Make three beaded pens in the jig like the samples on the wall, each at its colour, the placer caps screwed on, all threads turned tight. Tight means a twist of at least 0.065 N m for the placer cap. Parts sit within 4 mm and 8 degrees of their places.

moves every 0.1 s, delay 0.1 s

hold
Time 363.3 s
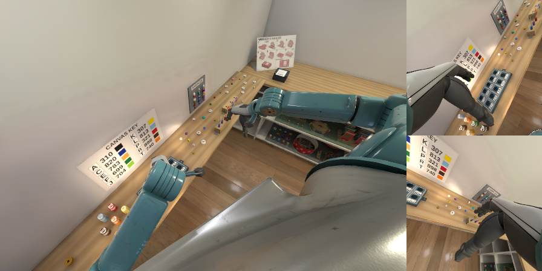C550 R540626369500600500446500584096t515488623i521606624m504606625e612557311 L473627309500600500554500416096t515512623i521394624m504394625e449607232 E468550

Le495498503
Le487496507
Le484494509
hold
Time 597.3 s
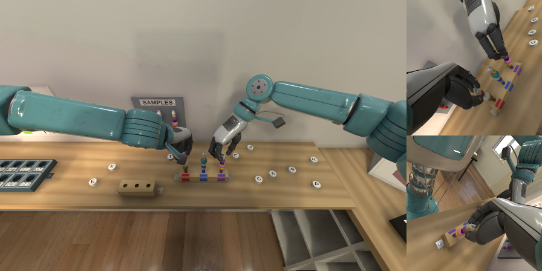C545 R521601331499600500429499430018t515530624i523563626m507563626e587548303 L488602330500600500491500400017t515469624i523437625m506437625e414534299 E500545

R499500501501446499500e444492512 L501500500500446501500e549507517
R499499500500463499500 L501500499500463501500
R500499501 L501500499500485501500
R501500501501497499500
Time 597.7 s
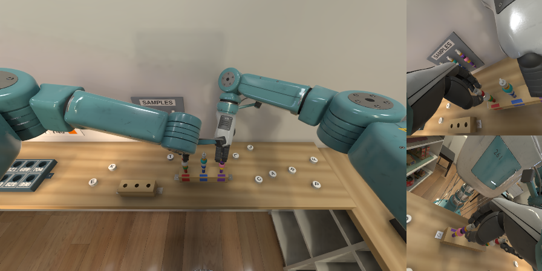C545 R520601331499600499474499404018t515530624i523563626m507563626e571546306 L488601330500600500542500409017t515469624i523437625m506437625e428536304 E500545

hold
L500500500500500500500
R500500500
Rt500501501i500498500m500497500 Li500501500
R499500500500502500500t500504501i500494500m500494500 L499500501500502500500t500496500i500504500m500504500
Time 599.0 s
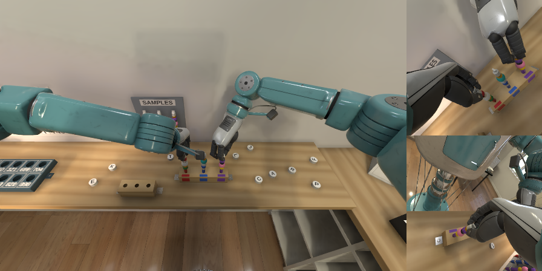C545 R521602331501600500411501454004t514537624i523557625m506555624e594546301 L488602330499600500461500408005t515463623i524442625m506443624e408533296 E500545

R501500499500544501500t502510497i499495498m500496498 L499500500499544500500e482483488
R501500500501540501500t502507498i499496499m500498499e525481487 L499500500499540500500m499505498
R501500500500536501500t502506498i499497499 L499500501500535499500t501488496
R500500499500532500500t501505498m500498499e510477493 L499500502500531499500
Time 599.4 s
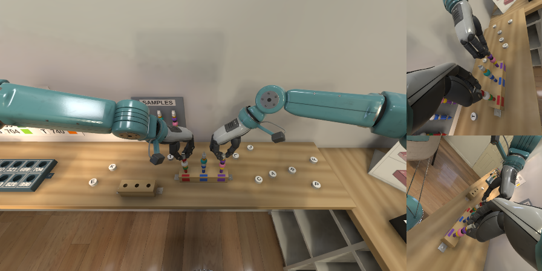C545 R521602331501600501400501507005t515537624i524558625m506556625e605538295 L487602330499600500419499441005t515463623i524442625m506443624e404527293 E500545

R500500499500530500500t501504499i500497499 L499500502500530500500e498514501
R500500499500530500500m500498499e499477498 L500500501500531500500t500489496e498533503
R500500499499532501500t501506499i499496499 L500500500500532500500m500504499
R499500499499532501500i499497499 L500500500500533500500
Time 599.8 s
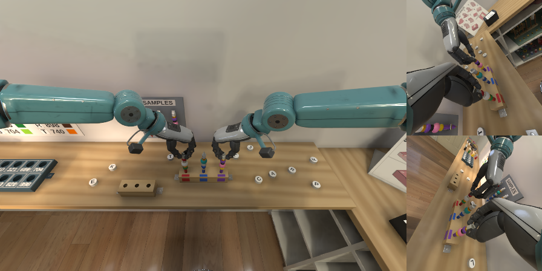C545 R521602330501600500413501550006t514536624i524557625m506556625e606530294 L487602331500600500402500482005t515463623i524442625m506443624e404537294 E500545

R500500500500536500500t502505498 L501500500500536500500i498507498
R499500500501543500500i499498499e485508510 L501500501500543500500t500490497
R498500500501549500500t502503499m500498499 L500500501501549500500t500491497
R498500501501552500500t501504499i499497499e465507519 L501500501501552500500i499507498
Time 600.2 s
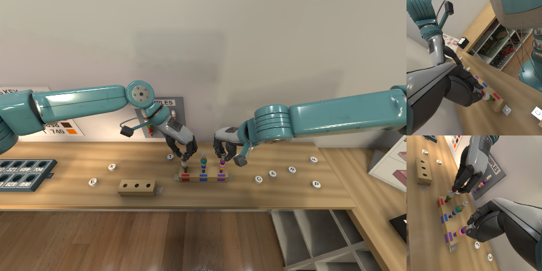C545 R521602330501600500454500589006t515536624i524558625m506556625e600533298 L487602331500600500408500539005t515463624i523442625m506443625e415544300 E500545

R499500501500553500500t501507498i499495498m500497498 L501501501500553501500t500491497i499506498m500503498
R499500500500554500500t502508498e452507518 L501500501500553501500t500492498
R499499499500545500500i499496499 L501500501501545501500m501502499e547496508
R499499499500525499500t502509498m499496499 L500500500501525501500
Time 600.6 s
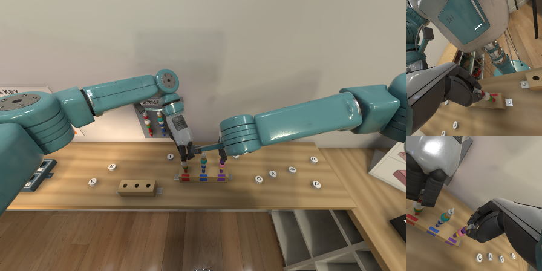C545 R520601330500600500529500596005t514536624i524557625m507556624e583536304 L488601331501600499461501592005t515463624i524442625m506443624e436545305 E500545

Ri499495499 Lt499493497i499505498
R499500500500501500500t502507498
Rt502506498i499496498m500497498
Rt502504499i499497499m500498499 L500500501
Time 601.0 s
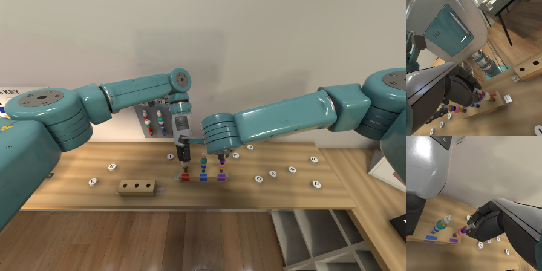C545 R520601330500600500542500591005t514536624i524557626m506556625e580536305 L488602331500600500473500596006t515463623i524442625m507443624e438545305 E500545

Rt501503499i500498499 Lt500492498
R500500500500498500500t501502500i500499500m500499500 L500499500500498500500t500497499i500502499m500501499
R500499500500494500500t500500499i500499500m499500500 L499499500500494500500t500501500i500499500m500499500
R500499499500477500500t500499500i500501500m500501500 L499499500500478500500i500499500m500499500
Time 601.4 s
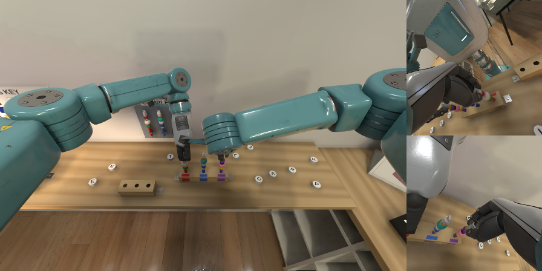C545 R520601330500600500538500592007t514535624i524558626m506556625e581536305 L488601331500600500469500595007t515464624i524441625m507442624e437545305 E500545

R501500500500458500500t500498500i500502500m500502500 L499499500501458500500t500502500i500498500m500498500e456500493
R502500500500448500500t500498500i500503500m500503500 L499500499500448500500t500502500i500498500m500498500
R501499500500446500500t500496500i500505500m500505500e544492480 L499499499500445499500t500503500i500497500m500497500e445495483
R501499500500448500500m500505500 L499500499500448499500m500497500
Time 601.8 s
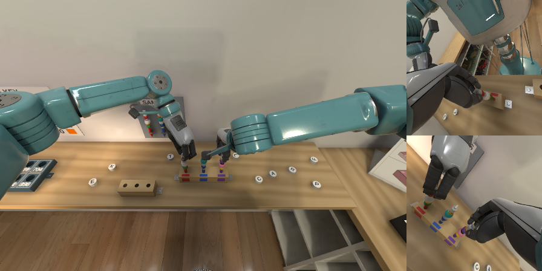C545 R520601330501600500470500595013t514533624i524561626m505560625e598533299 L487601331499600501415499553013t515467624i524438625m507440625e417544300 E500545

R501500500499451500500t501498500i500502500m501504500e524486485 L499499499500451499500t500502500
R501500500499456500500t501499500 L500500499500456499500i500499500e471481485
R501499502500463501500 L500500499500463499500t501502501m500499501
R501499503500468501500 L500500499500468499500e489475492
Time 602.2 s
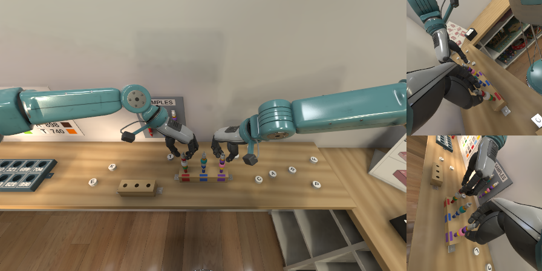C545 R521601330501600500418501558018t515531624i524564626m506563625e605528294 L487602331499600501400499491017t515469624i524437625m507437625e404537294 E500545

R501500502500470500500 L500500499500470499500
R500500502500470500500e502522502 L500499499500470500500
R500500501500470500500e502537503 L501500499499470500500e504478499
R501500500500470500500e497539504 L501500499499470499500
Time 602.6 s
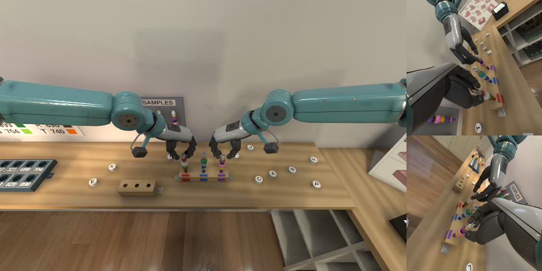C545 R521601331501600500401501517018t515530624i524563626m506564625e605536295 L487602330499600500414499450018t515470625i524437625m507437625e404527293 E500545

R500500500500468500500e490533506 L500500499500468500500
R499500500500462500500 L500500500500462500500
R499501501500455500500 L501500501501455499500
R499501502500450500500 L502499501501450499500e528510516
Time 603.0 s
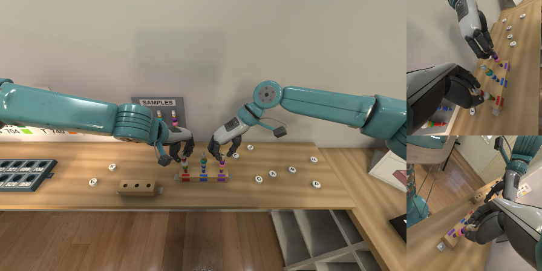C545 R521601331500600500411500454018t515530624i524563625m506564625e597547299 L487602330500600500462500408018t515470625i524437625m507437625e407530295 E500545

R499501501500447500500 L502499501500447500500
R499500500500445500500e445495516 L502499500500445500500e547505519
R499500501501446499500 L502500500501446500500
R499499501501463499500 L501500500501463500500
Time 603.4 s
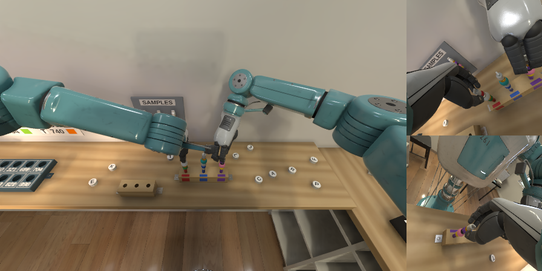C545 R520601331499600500462499408018t515530624i524563625m506564625e575547306 L488601330500600501530500405018t515470625i524437625m507437625e425533303 E500545

L500501499500484501500
R501500501501497498500
hold
Rt500501500i500498500m500499500 Lt500497500i500501500m500502500
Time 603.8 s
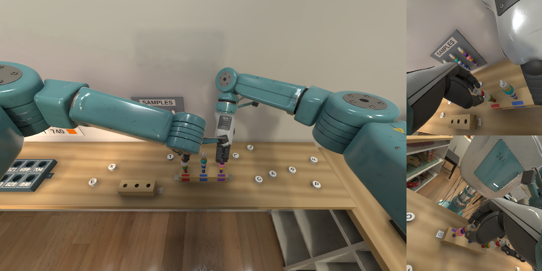C545 R520601331500600500474500403018t515530624i524563626m506564625e570546306 L488601330499600501543501410018t515470625i524437625m507437625e429534304 E500545

R500500500500502500500t500505500i500495500m500496500 L499501500499502500500t500494500i500505500m500505500
R500500500500504500500i500494500 L499500500499504500500t500494500m500505500
R500501499500509500500t500504500m500496500e510497499 L499500500500505500500t500495500i500505500m500505500
R500501499500516500500m500499500 L500501500500505500500t500497499i500501500m500502499
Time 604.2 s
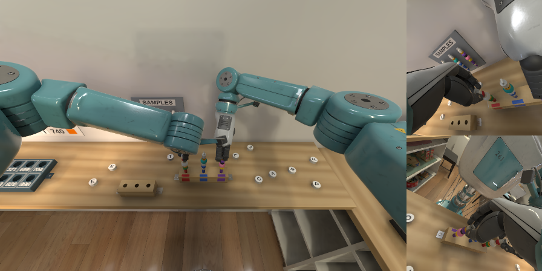C545 R520601331500600500468500405009t515535624i524558626m506560625e572546306 L488601330499600500539500408009t515465625i524441625m507442626e427534303 E500545

R501501500501530500500t501507498i499496499m500497499 L500501500500509499500t500491497i499503499m499504498e493497498
R501501500501545500500t501509497i499496498m500497498 L500501500500516500500t501485494i498506497m499506496
R502500500500553501500t501510497i499495498m500495498e553499485 L499500500500530500500t501487495
R502500500500555501500i499495498 L499500500500544500500t501487495i499508497m500507497
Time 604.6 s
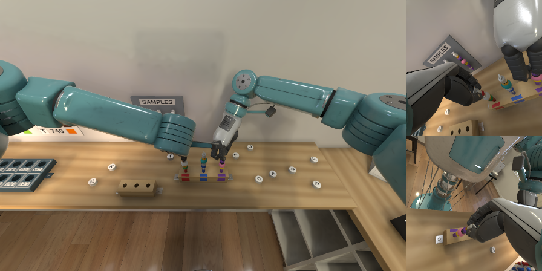C545 R521601331501600500421501439006t515537624i524557625m507559624e589545302 L488601330500600500513500401005t516462624i524441625m506443624e421532301 E500545

R501500499500554500500t502510497i499494498m499494498 L499500500500551500500t501485494i499509497e458493482
R500500499500553500500e536480482 L499500500500552500500i498510497m500507498
R501500499501547501500e525474486 L499500501499547499500
R500500499501540502500i499495499m500496498 L499500501499540499500t498485495e487486490
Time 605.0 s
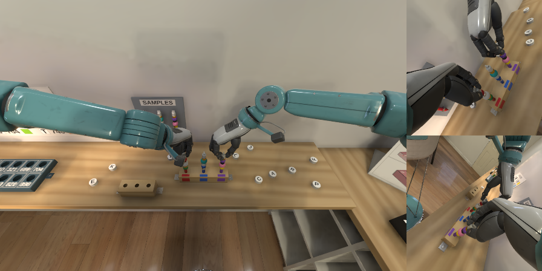C545 R521602331502600501401502511005t514537624i524556625m506558625e605538295 L487602330499600500444499417004t518462623i524441625m506445624e406529294 E500545

R500500499500535501500t502509497i499496499 L500500500500535500500t498486495i498509497m500505498
R500500499499533501500e504494497 L500500500500532500500
R500500499499531501500t503507498e504511498 L500500501500530500500t497487495m500504498
R500500500500529500500i499497499e503522499 L500500502500528500500t497488496i499508497e496515501
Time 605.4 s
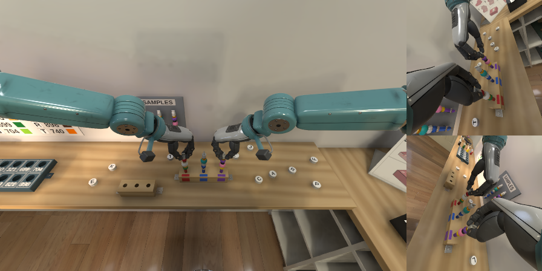C545 R521602330501600500420501561005t514537624i524555625m506559625e607535293 L487602330499600500409499458004t517462624i524441625m506445624e406523293 E500545

R500500501500529500500e499526501 L500500501500528500500t497489496m500503498e492534502
R499500501500534500500 L500500501500533500500t496489496m500503499e496546503
R499500500501541500500e482515511 L500500501500541500500i498507498e508545507
R499499500501539500500t503506498 L500500501499547500500m500503499
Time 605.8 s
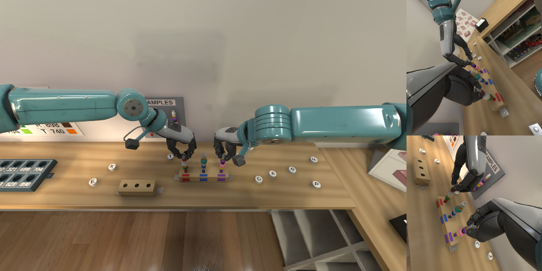C545 R521602330501600500455501589005t514537624i524556625m506559625e604544296 L487602331499600500400499500004t517462624i524442625m506444625e405540295 E500545

R499499500501523501500m500496499 L500500501500551500500
L501500500500545500500t497490496
L501500500500526500500t496491497
Rt503507498i499498499m500494498 Lm500503499
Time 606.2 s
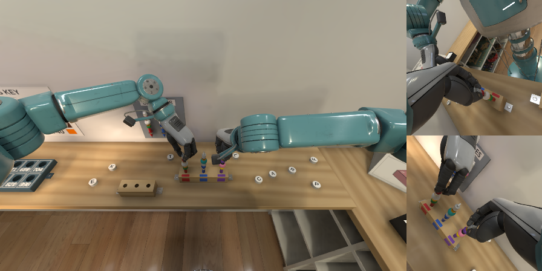C545 R520602330500600501474499597005t514537624i524555625m506559625e600546298 L487602331500600500417500556004t516462624i524441625m506444625e418546300 E500545

hold
hold
L500500500i499506498m500503499
R501499500500499500500t502504499i500499500m500497499 Lt498494498i500504499m500502499
R501499500499496500500t500501500m500499500 L499499500500498500500t500499500i500501500m500501500
